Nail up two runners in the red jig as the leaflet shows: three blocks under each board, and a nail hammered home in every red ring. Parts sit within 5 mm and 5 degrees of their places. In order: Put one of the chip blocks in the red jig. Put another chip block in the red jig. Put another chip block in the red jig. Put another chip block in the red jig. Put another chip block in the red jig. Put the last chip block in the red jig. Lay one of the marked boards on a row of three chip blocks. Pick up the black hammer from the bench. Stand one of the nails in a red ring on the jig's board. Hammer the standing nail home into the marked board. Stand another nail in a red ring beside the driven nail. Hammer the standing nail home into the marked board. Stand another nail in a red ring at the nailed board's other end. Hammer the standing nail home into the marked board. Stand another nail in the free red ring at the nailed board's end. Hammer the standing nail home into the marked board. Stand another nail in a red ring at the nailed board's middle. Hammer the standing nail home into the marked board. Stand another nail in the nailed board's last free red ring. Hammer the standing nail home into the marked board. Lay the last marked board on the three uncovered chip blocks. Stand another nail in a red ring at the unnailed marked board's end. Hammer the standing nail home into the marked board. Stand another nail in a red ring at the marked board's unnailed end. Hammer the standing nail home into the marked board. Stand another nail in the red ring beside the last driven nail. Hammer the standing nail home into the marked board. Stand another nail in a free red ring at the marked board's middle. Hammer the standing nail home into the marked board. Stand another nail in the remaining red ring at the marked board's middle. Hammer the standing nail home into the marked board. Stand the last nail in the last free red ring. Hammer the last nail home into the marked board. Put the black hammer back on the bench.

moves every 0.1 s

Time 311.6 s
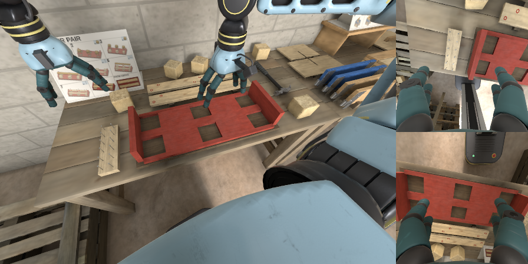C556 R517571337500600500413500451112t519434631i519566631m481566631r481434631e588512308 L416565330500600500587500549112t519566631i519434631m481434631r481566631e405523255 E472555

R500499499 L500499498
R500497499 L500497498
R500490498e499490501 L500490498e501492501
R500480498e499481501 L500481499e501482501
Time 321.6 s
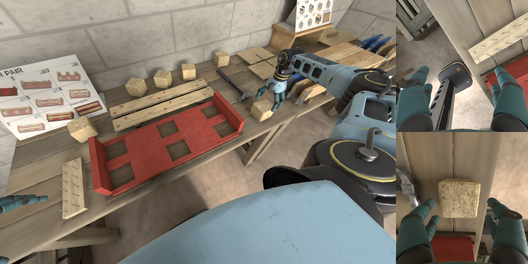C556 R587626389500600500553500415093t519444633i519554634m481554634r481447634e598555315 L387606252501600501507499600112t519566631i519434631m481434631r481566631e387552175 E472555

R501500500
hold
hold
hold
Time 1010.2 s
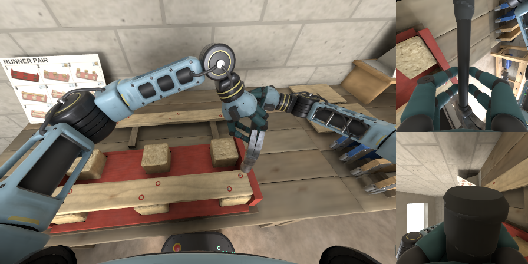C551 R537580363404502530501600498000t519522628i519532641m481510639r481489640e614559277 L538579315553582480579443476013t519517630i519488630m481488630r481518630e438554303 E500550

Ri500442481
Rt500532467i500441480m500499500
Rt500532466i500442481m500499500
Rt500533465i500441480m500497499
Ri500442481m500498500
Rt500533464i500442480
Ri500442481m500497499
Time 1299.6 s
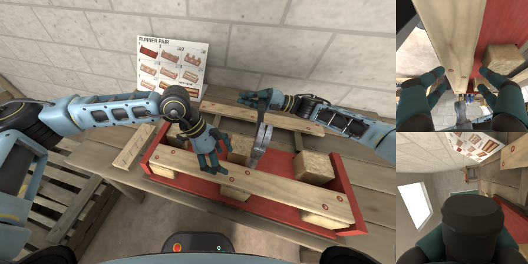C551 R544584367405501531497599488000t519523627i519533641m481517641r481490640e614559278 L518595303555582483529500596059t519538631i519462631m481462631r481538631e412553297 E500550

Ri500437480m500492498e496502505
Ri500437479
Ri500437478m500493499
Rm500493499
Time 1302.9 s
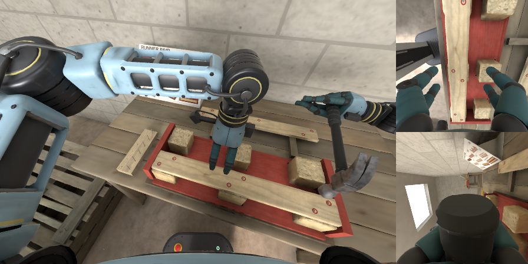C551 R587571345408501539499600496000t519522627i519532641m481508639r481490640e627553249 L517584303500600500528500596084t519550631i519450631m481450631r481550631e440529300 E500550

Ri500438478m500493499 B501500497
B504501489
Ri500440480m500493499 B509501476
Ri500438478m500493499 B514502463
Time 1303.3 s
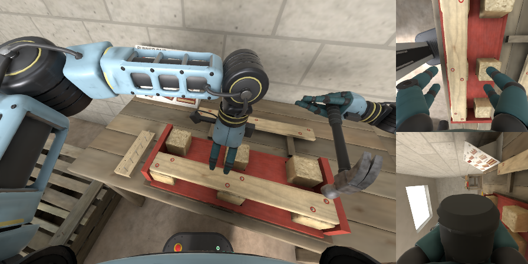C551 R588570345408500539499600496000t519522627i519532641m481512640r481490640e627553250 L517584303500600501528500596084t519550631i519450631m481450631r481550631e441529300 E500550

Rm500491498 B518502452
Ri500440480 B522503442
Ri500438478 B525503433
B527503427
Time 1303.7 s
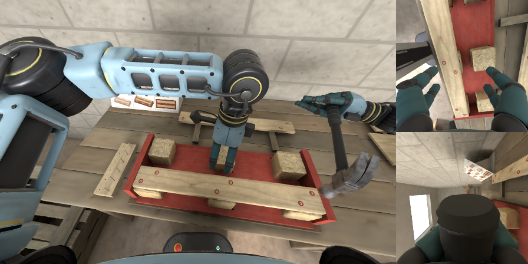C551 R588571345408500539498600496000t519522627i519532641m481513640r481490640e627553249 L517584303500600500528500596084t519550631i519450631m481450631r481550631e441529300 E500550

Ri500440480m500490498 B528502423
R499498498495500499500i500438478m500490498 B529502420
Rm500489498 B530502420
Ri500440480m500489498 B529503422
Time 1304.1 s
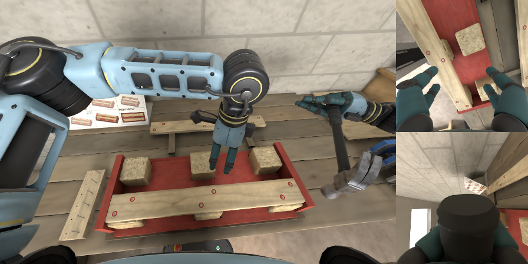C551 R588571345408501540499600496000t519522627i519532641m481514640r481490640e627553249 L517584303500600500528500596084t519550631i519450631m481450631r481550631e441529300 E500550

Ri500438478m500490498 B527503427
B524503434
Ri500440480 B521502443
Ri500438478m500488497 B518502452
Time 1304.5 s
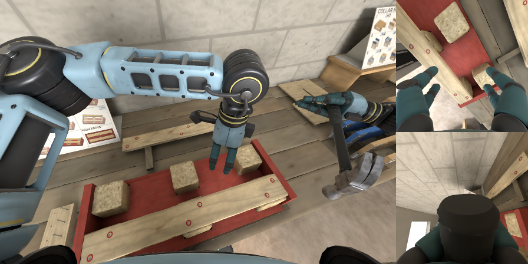C551 R588571345408501539499600496000t519522627i519532641m481515641r481490640e627553248 L517584303500600500528500596084t519550631i519450631m481450631r481550631e441529300 E500550

B514502464
R498498499i500440480m500488497 B509501477
Ri500438478m500487497 B504500490
Rm500487497
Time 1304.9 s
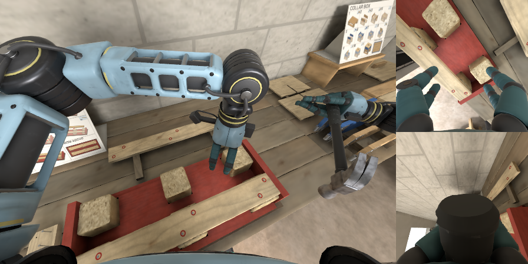C551 R587571345408501539500600496000t519522627i519532641m481510639r481490640e627552248 L517584303500600500528500596084t519550631i519450631m481450631r481550631e440529299 E500550

Ri500440480
R498498498495500501500i500438478m500489497
hold
Ri500440480
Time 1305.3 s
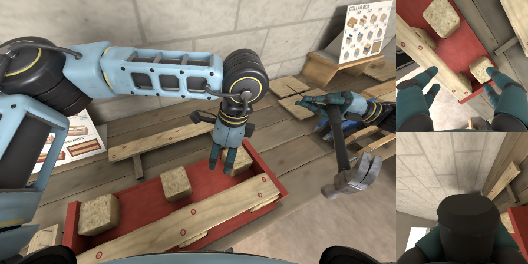C551 R587571345408501539499600496000t519522627i519532641m481508639r481490640e627553249 L517584303500600500528500596084t519550631i519450631m481450631r481550631e440529300 E500550

Ri500438478
R499498498
Ri500440480
Ri500438478
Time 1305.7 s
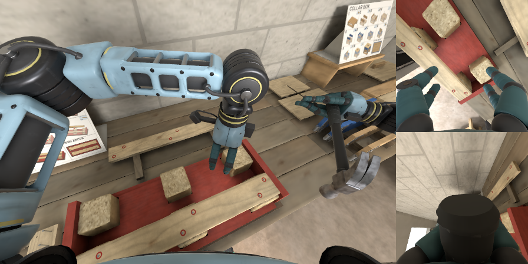C551 R587571345408501539499600496000t519522627i519532641m481508639r481490640e627553249 L517584303500600500528500596084t519550631i519450631m481450631r481550631e440529300 E500550

hold
Ri500440480m500492498
Ri500438478 L498500499
L494502504500498500500
Ri500440480m500493498 L488504511500496500500
Ri500438478 L478509523500492500500
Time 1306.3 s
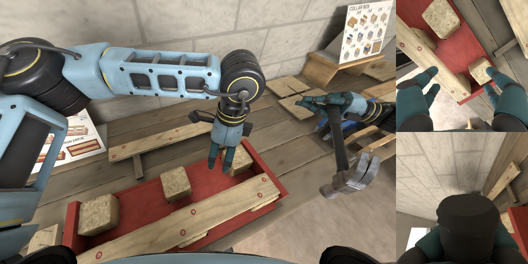C551 R587571345408501539499600495000t519522627i519532641m481508639r481490640e627553249 L516585305500600500526500596084t519550631i519450631m481450631r481550631e439530300 E500550

L470513533500488500500
Ri500440480m500491498 L463516540500485500500
Rt500533463i500438478 L461517543500484500500
L460517544501484500500
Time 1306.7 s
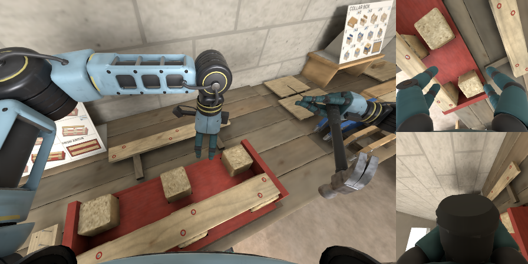C551 R587571345408501539499600495000t519522627i519532641m481509639r481490640e627553249 L505590318500600500510500599084t519550631i519450631m481450631r481550631e430533300 E500550

Ri500440480m500492498 L461518543501485500500
Ri500438478m500493499 L460518544501485500500
L460518544501484500500
L460518544501484500500
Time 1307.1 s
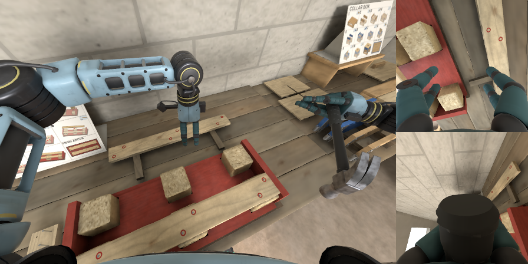C551 R588571345408501539499600496000t519522627i519531641m481513640r481490640e627553249 L491597333500600500492500600084t519550631i519450631m481450631r481550631e422538299 E500550

Ri500440480 L460517544501484500500
L461517544500484500500
Rm500487497 L461518543501484501500
Ri500438478m500486497 L465522539501486501500
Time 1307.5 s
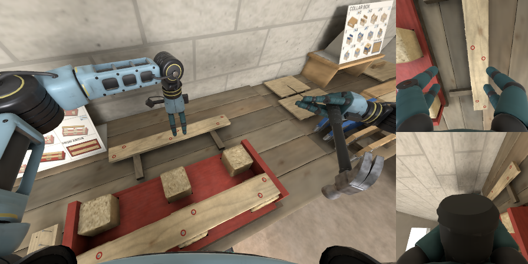C551 R588571345408501539499600495000t519522627i519532641m481514640r481490640e627553249 L477603349500600499472501596084t519550631i519450631m481450631r481550631e419542299 E500550

L470526533501488501500
Ri500440480 L479534522501492500500
L488540513501495500500
L495546505
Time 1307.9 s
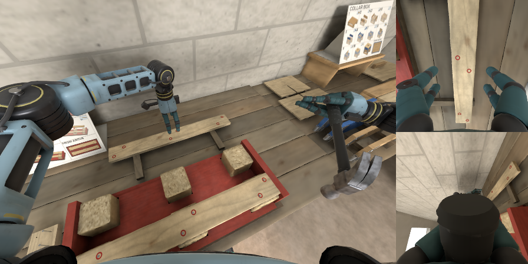C551 R588571345408501539499600495000t519522627i519532641m481512640r481490640e627553249 L469615358500600499461501592084t519550631i519450631m481450631r481550631e420548300 E500550

Ri500438478 L498547501
L500535499
Ri500440480 L500518498
Rm500488497
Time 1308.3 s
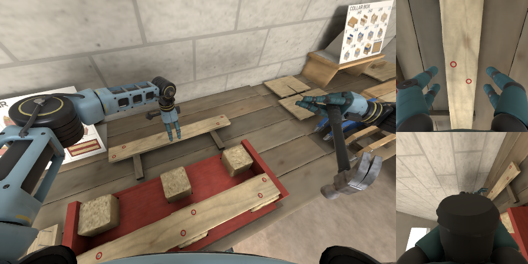C551 R588571345408501539499600495000t519522627i519532641m481512640r481490640e627553249 L468628359500600499461501592084t519550631i519450631m481450631r481550631e422554300 E500550

hold
Ri500438478m500488497
L500500499
Ri500440480 L501504499
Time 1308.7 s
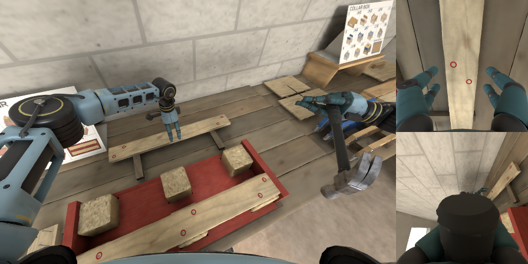C551 R588571345408501539499600495000t519522627i519531641m481509639r481490640e627553249 L468628359500600500461500592084t519550631i519450631m481450631r481550631e422554300 E500550

L502509498501500500500
L501515498
Ri500438478m500491498 L501518498
L500520499
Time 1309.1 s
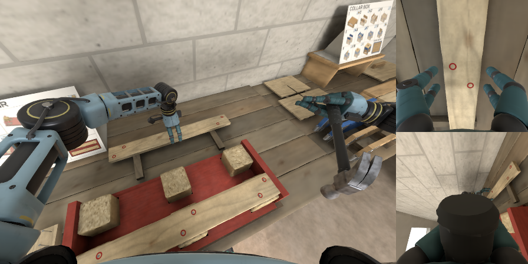C551 R588571345408501539499600495000t519522627i519531641m481510640r481490640e627553249 L469633359500600500461500592084t519550631i519450631m481450631r481550631e423556300 E500550

Ri500440480 L500520498
L499514499
Rm500490497
Ri500438478
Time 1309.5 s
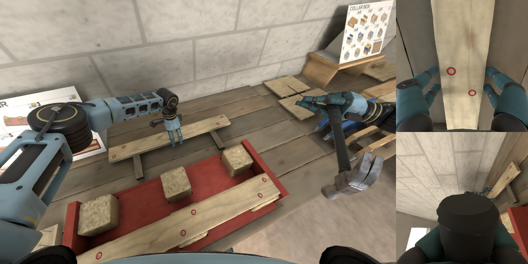C551 R588571345408501539499600495000t519522627i519532641m481510639r481490640e627553249 L469638359500600500461500592084t519550631i519450631m481450631r481550631e425559300 E500550

Rm500489497 Lt500496500i500505500m500505500r500495500
Ri500440480m500489497
Rm500488497 Lt500496500i500505500m500505500r500495500
Lt500496500i500505500m500505500r500495500
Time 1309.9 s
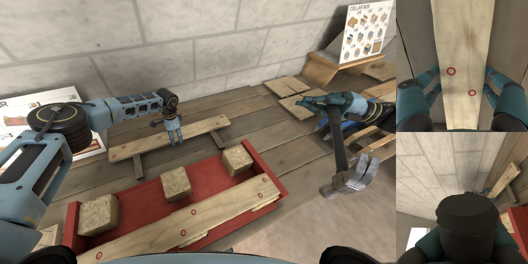C551 R588571345408501539499600495000t519522627i519532641m481508639r481490640e627553249 L469638359500600500461500592075t519546631i519455631m481454631r481546631e425559300 E500550

Ri500438478 Lt500496500i500505500m500505500r500495500
Rm500491498 Lt500496500i500505500m500505500r500499500
Ri500440480 Li500506500m500506500r500494500
Rm500492498 Lt500486499i500523498m500523498r500477498
Rm500492498 Lt500475496i500538492m500538492r500461492
Ri500438478m500492498 Lt500471495i500544488m500543488r500455488
Lm500543488
Ri500440480
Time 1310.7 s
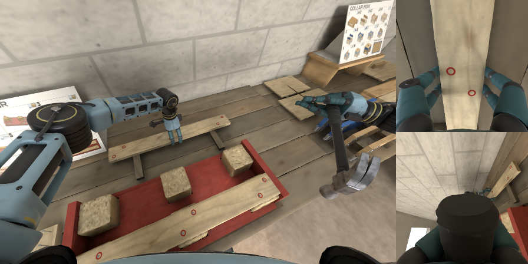C551 R588571345408501539499600495000t519522627i519532641m481510639r481490640e627553249 L469638359500600500461500592068t519542631i519458631m481458631r481543631e425559300 E500550

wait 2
Ri500438478 L499491498
L499481498
Ri500440480 L499465499
L499452498
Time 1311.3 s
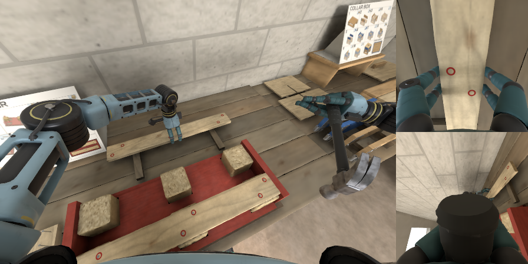C551 R588571345408501539499600495000t519522627i519532641m481510639r481490640e627553248 L469633359500600500461500592068t519542631i519458631m481458631r481542631e423557300 E500550

L499444498e493473500
Ri500438478m500492499 L499444495e495471499
L501454486
Ri500440480 L503467474
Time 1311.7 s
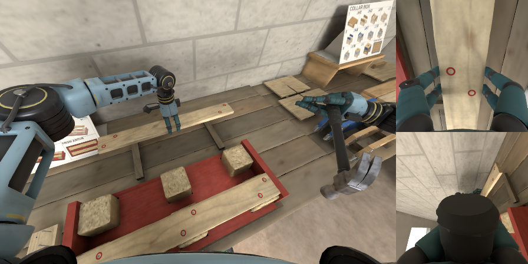C551 R588571345408501539499600495000t519522627i519531641m481512640r481490640e627553249 L469617358500600501461499592068t519542631i519458631m481458631r481542631e420547299 E500550

Rm500491498 L505481459
Rm500491498 L506491449
Ri500438478 L507497444
L507499442
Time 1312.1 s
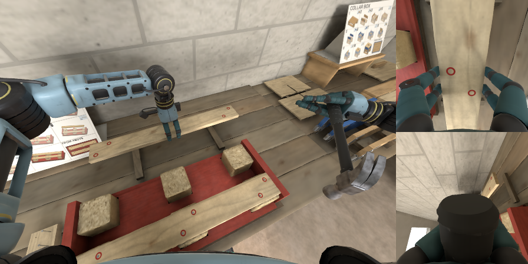C551 R588570345408501539499600496000t519522627i519531641m481515641r481490640e627553249 L472610342500600501461499592068t519542631i519458631m481458631r481542631e411543296 E500550

Ri500440480m500489498 L507499442
L507499442
Rm500488498 L507499442
Ri500438478 L508499442
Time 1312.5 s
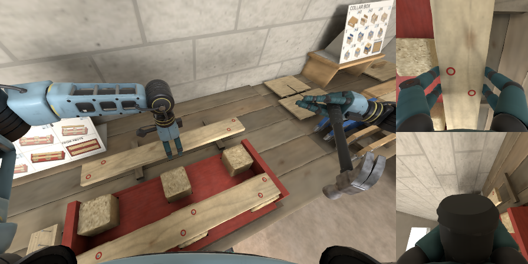C551 R588570345408501539499600496000t519522627i519532641m481515641r481490640e627553249 L475610323500600502461498592068t519542631i519458631m481458631r481542631e406541292 E500550

Rm500487497 L508499442
Ri500440480 L507500443e497495498
L506504447
Rm500486496 L505508453
